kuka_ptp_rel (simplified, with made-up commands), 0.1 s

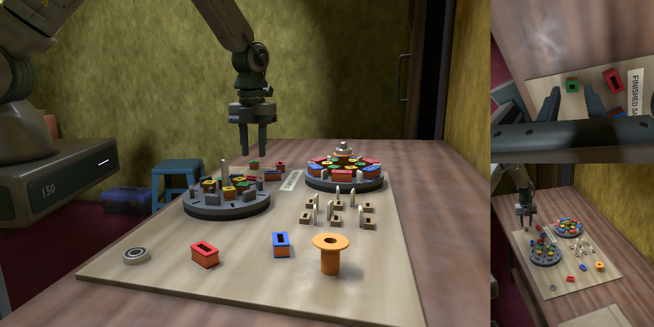R joints -15 41 18 103 -18 39 -28, 511 241 855, -1 0 -100, 94 -33 -1, 35. Torso joints 517. Camera 579 -613 1042, -10 96 -25, 99 9 -5

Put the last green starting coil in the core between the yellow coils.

PTP_REL {A1 0.08, A2 0.28, A3 -0.13, A4 0.10, A5 -0.13, A6 -0.37, A7 -0.06}
